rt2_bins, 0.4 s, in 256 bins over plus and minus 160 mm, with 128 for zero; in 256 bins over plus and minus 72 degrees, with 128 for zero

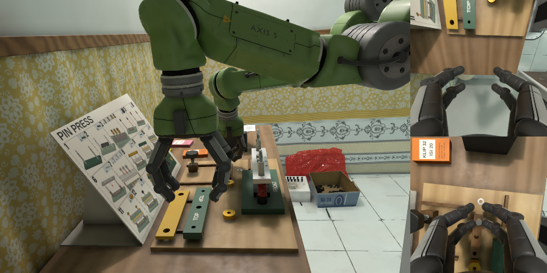R 463 -167 57, 5 -34 -94, -99 -13 0, 13, tips 18 -15 147, 18 14 147, -18 14 146, -18 -14 146. L 485 320 196, 0 0 -100, -100 0 0, 52, tips 18 34 147, 18 -34 147, -18 -34 146, -18 34 147. Base. Camera 393 753 420, 14 -94 -31, -99 -12 -9

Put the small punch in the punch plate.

0 128 128 128 128 128 128 207 128 128 128 128 128 128 128 128 129 128 128 129 128 128 128 128 128 128 148 128 128 128 128 128 128 128 128 128 128 128 128 128 128 128
